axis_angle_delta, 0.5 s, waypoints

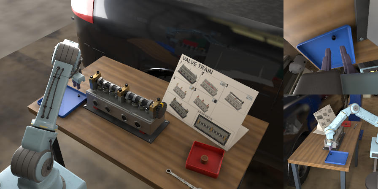R 568 327 81, 0 -1 -100, -16 -99 1, 22. Base. Camera -224 -666 1030, 63 44 -64, 57 -82 0

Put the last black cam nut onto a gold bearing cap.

position: -0.1 -0.3 -6.1; rotation: 0.00 0.00 1.00 9.5
base: 0.0 0.0 0.0
